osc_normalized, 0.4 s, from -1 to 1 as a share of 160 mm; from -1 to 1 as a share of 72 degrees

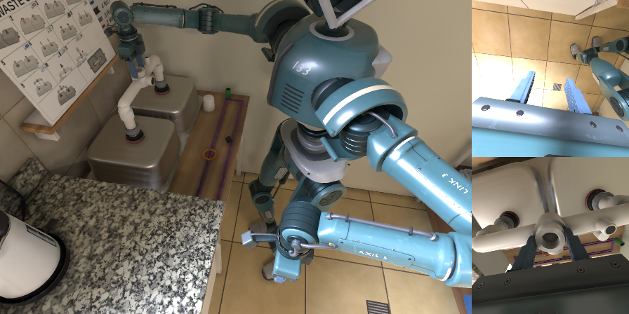R 521 -439 342, 0 0 -100, -42 -91 0, 49. L 246 377 300, 0 -1 -100, -52 -85 0, 53. Base. Camera 416 544 927, -19 -62 -77, -96 27 2

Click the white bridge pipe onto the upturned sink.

[-0.003, 0.005, -0.079, 0.000, 0.000, 0.000, 0.28, 0.000, 0.000, 0.000, 0.000, 0.000, 0.000, 0.03, 0.000, 0.000, 0.000]
